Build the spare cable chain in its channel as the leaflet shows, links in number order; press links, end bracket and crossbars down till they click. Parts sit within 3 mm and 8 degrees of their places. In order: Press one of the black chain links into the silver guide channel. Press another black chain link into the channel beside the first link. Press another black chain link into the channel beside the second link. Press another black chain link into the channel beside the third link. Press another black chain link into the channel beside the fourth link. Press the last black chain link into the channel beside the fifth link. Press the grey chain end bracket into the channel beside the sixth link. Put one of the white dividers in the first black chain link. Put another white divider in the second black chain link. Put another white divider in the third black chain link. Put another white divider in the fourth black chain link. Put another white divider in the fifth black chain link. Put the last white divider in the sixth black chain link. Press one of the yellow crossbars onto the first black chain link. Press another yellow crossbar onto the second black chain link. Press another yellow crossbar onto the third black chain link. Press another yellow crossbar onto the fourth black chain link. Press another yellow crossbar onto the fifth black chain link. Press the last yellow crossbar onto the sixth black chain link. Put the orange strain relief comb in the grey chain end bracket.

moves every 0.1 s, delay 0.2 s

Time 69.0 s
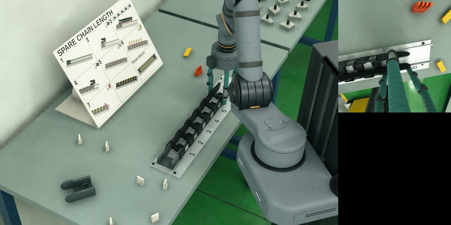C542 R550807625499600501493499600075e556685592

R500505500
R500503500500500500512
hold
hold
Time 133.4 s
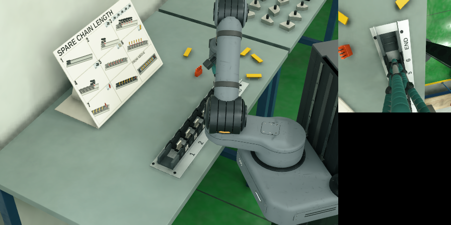C542 R549806628499600499600501502011e546697582

R500483500
R506473504500506500523
R516467512500515499500
R528473521499525499500
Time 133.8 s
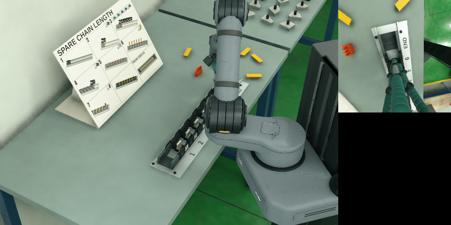C542 R549801628499600499600501500011e546695580

R538486527499532500500
R544499531499535500500
R544506532500536500500
R544510532500536499500e526525528
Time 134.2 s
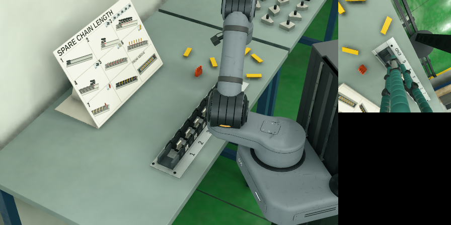C542 R562792638499600499592500461034e552694584

R542512531501533499500e526525527
R536513525501526499500
R525512518501517500500
R514509511501509500500
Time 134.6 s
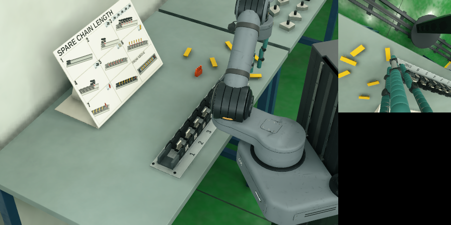C542 R581796652499600498561499421034e564704598

R506505505502504499500
R502502502
hold
R501500500500500500500
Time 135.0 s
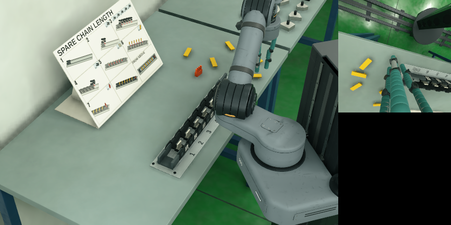C542 R586799656500600499550499413034e569709603

hold
R500500500
R500504500
R500512500
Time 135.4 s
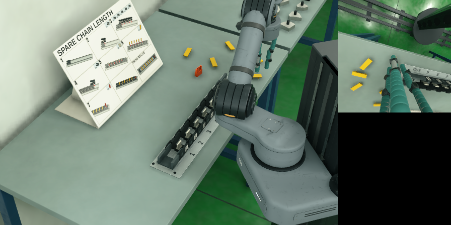C542 R587799656500600499550499413034e569709603

R501517500
R501518499501500500500
R501516499
R499513499
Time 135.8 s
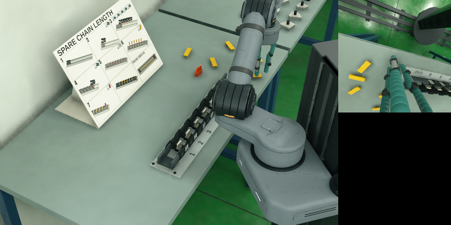C542 R587805656500600499550499413034e569711604

R500509500500500499478
hold
hold
hold
